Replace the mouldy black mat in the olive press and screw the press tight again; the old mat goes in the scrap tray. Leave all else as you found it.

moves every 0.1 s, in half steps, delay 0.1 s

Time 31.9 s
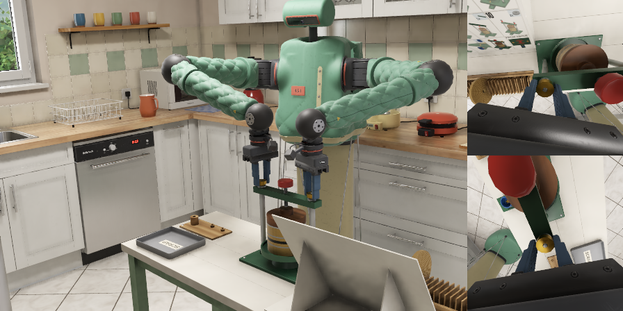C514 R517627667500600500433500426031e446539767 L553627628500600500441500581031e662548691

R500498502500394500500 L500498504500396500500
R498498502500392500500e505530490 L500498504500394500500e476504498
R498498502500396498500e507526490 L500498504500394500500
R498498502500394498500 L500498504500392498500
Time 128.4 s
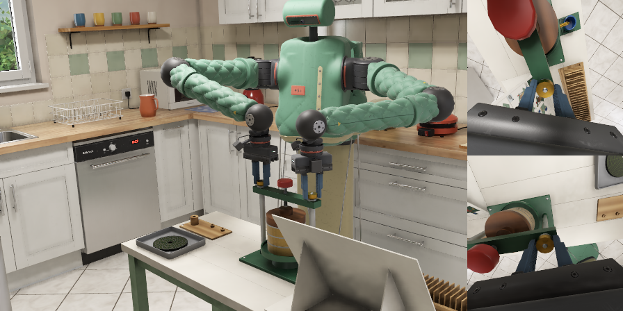C514 R517628667500600500436500577030e445541768 L553628628500600500600500510030e663570691

R498498504498602500500 L500494504500566500500
R498498504498598500500e515500487 L500494504500524500500
R498496504500566500500
R498496504500524500500
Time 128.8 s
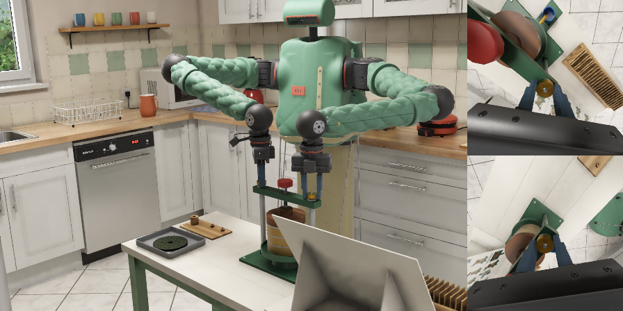C514 R517628667500600500505500600030e446537767 L553628628500600500596500471030e664569691

hold
hold
hold
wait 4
L500494504500522500500
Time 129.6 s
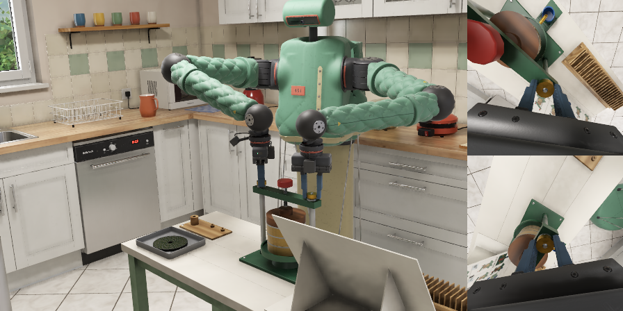C514 R517628667500600500508500600030e446537767 L553628628500600500596500470030e664569691

L500494504500538500500
L500494504500528500500
L500494504498512500500
hold
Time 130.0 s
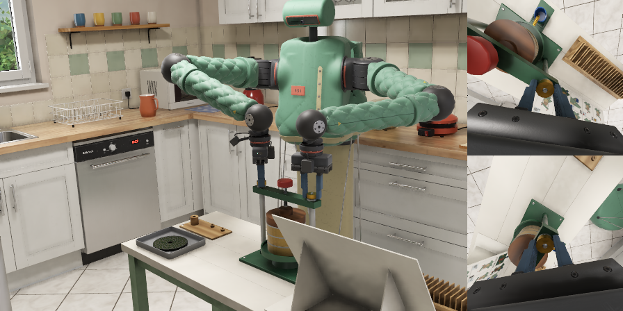C514 R517628667500600500508500600030e446537767 L553628628500600500589500454031e664569691

L500494502500502498500
hold
hold
L500494502500520500500
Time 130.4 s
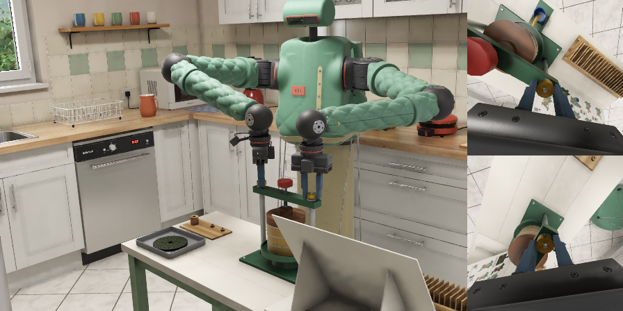C514 R517628667500600500508500600030e446537767 L553628628500600500589500454031e664569691

L500494502500538500500
L500494504498528500500
hold
hold
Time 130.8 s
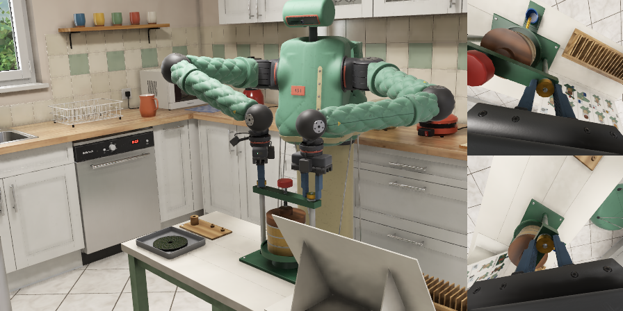C514 R517628667500600500508500600030e446537767 L553628628500600499579500439031e664569691

R500496504500500500500
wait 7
R500496504500500500515 L500494504500500498514
R498496504500498500500
L500494504500496500500
R498494502500496500500 L500494502500494500500
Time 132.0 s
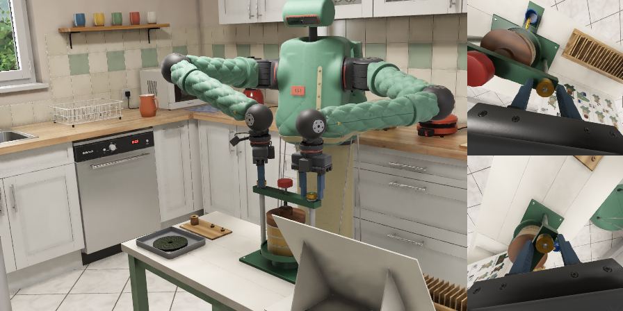C514 R517628667500600500507500600045e446537767 L553627628500600500579499439045e664569691

R500488502500494500500 L498492502500490500503
R500466502 L498480502500472500500
R497444508500498500503 L500468504500450500505
R485428537500494500500e482472521 L500452504500424500500e478490494
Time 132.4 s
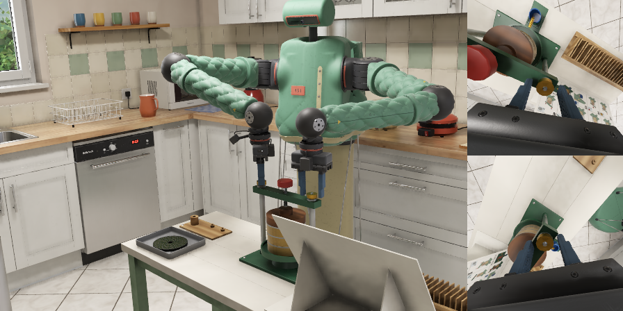C514 R517623667500600500504500600045e445534769 L553625628500600500588500453053e664568691

R471426570500490500508 L498446506500406500503e478488496
R457440593498486500500 L487452517498400500500e474494496
R452458603500484500505 L478470526500398500500e470500496
R453468601502482500500 L472484532500402500500
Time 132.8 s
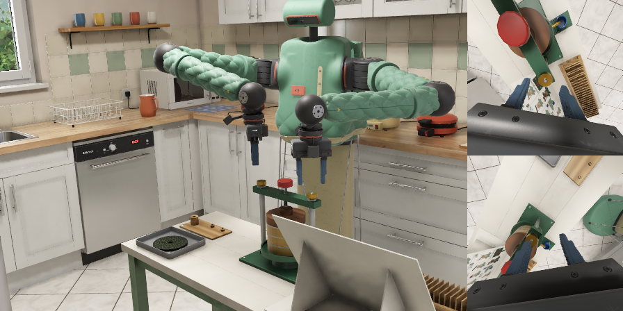C514 R510610682500600499495501600059e432526783 L551615630500600499598500521056e663565691

R457470597502482500500 L467494536500402500505
R466476580502488500500 L465500538500404500500
R476480558500492500500 L467498540500404500500e460510495
R485488537500494500500 L467498542500404500500e466510498
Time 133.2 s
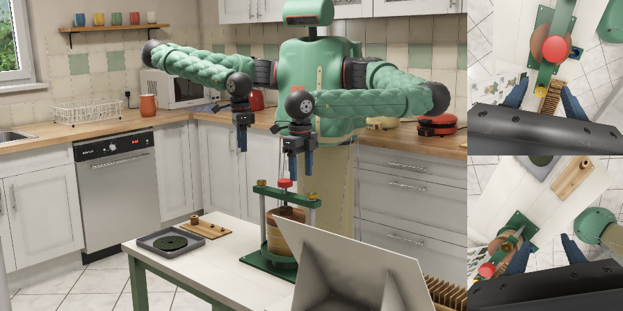C514 R502604701500600499484501599058e421524798 L544614637500600499557500582061e659566690

R493494518 L467496542500404500500e462514497
L469502538500402500503e460518497
L476512528500402502500e466520498
L482526523500404502500e474526500
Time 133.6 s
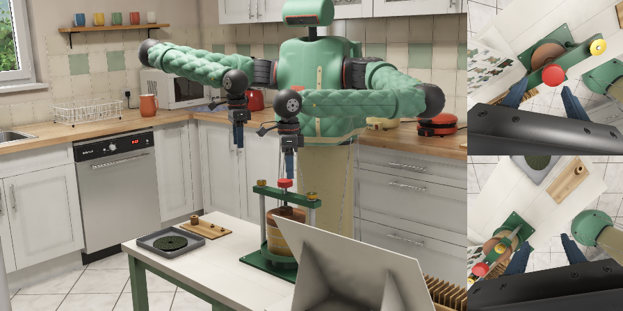C514 R500603704500600499482501598058e420524800 L537615645501600499495501600064e656568690

L493534514500412500500
L500536506500432500500
L502534502500462500500
L502522502500486500470
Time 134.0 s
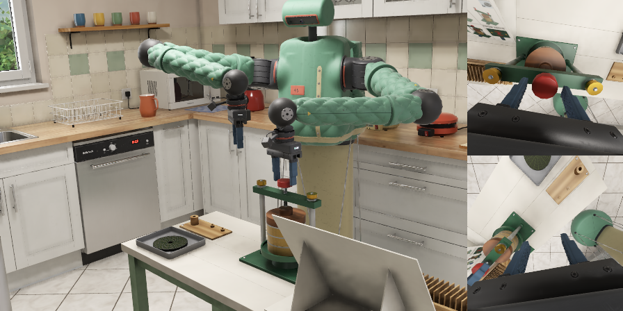C514 R500603704500600499482501598058e420524800 L535623648501600500434501575064e654574691

R502496502 L502510502
L502500502500500502500
hold
hold
